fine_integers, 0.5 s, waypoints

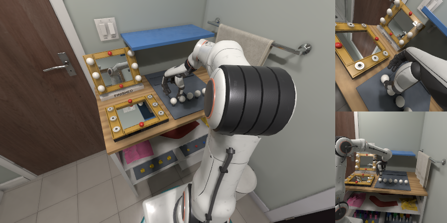R 596 -110 106, -1 1 -100, 84 54 0, 47, tips 21 32 177, 33 101 178, 9 101 178, -14 57 94, -30 56 84. Base. Head -20 45. Camera 18 128 584, 67 -24 -71, -34 -94 0
59553,-11026,10576,-15043,-27465,-6,4727,2095,3224,17676,3342,10083,17829,870,10078,17820,-1375,5735,9376,-3004,5578,8429,0,0,0,-3423,7836

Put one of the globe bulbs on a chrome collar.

59663,-11553,5776,-14960,-27599,-20,4729,2105,3199,17678,3340,10089,17827,867,10020,17818,-1383,5735,9392,-2968,5582,8432,8,2,-1,-3407,7835
